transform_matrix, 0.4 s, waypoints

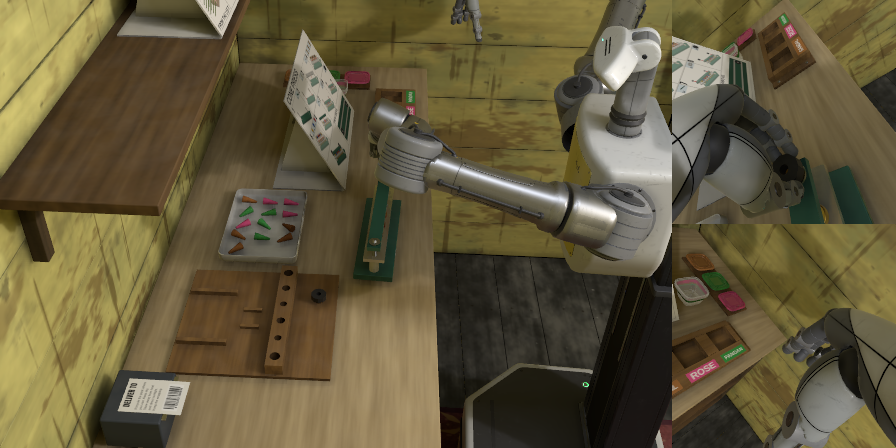R 346 -610 332, 0 0 -100, 42 -91 0, 104, tips 9 -10 133, 25 112 135, 7 113 135, -11 113 131. L 525 -225 121, 1 1 -100, -16 99 1, 24, tips 15 -30 134, 26 -68 135, 7 -72 135, -11 -45 62. Base. Camera 447 1370 1189, 10 -78 -61, -99 -12 0
right matrix: 0.907 0.422 0.003 0.346 0.422 -0.907 0.001 -0.610 0.003 0.001 -1.000 0.332; gripper: 0.104; thumb: 0.009 -0.010 0.133; index: 0.025 0.112 0.135; middle: 0.007 0.113 0.135; ring: -0.011 0.113 0.131
left matrix: -0.987 -0.162 0.010 0.525 -0.161 0.987 0.011 -0.225 -0.012 0.009 -1.000 0.121; gripper: 0.024; thumb: 0.015 -0.030 0.134; index: 0.026 -0.068 0.135; middle: 0.007 -0.072 0.135; ring: -0.011 -0.045 0.062
base: 0.000 0.000 0.000

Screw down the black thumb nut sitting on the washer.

right matrix: 0.907 0.422 0.002 0.347 0.422 -0.907 0.000 -0.609 0.002 0.001 -1.000 0.332
left matrix: -0.867 0.499 0.002 0.527 0.499 0.867 0.004 -0.225 0.001 0.005 -1.000 0.121; gripper: 0.010; thumb: 0.015 -0.043 0.130; index: 0.025 -0.064 0.134; middle: 0.006 -0.065 0.133; ring: -0.011 -0.046 0.060
